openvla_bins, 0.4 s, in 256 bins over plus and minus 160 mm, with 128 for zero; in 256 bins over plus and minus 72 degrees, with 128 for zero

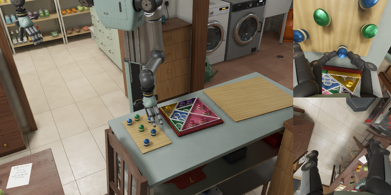R -702 -346 1660, 6 84 54, 87 22 -44, 126, tips 0 -75 145, 23 74 147, 0 74 147, -23 74 147. L 22 112 1594, 8 86 51, -42 -43 80, 25, tips 0 22 145, 23 -102 130, 0 -21 147, -23 -97 134. Base. Camera 1817, -6 -84 -54

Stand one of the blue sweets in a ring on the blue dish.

128 128 128 128 128 128 255 128 128 128 128 128 128 128 128 128 128 128 128 128 122 124 128 128 128 21 128 127 128 128 133 132 128 127 128 128 132 132 128 128 128
